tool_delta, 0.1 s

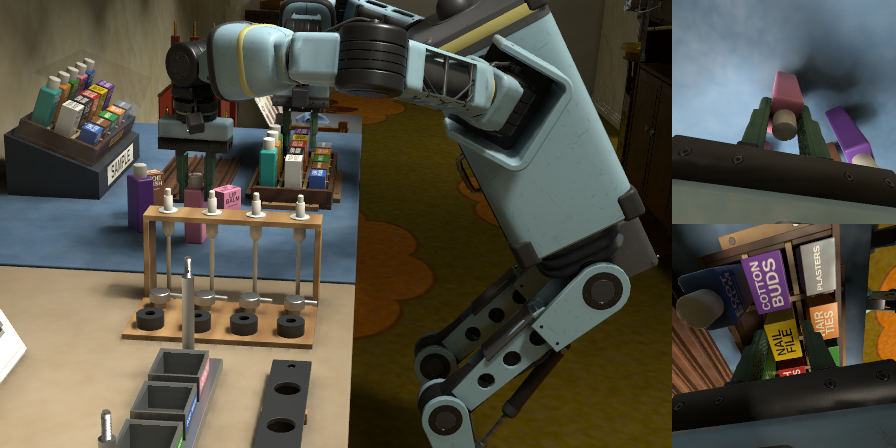R -53 447 1894, 1 100 1, 100 -1 -4, 40. L -207 443 1489, 0 100 0, -99 0 10, 29. Base. Camera 525, 1 31 95, 100 -4 0

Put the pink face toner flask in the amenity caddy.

R500500478 L499500483500500501494 B500500500
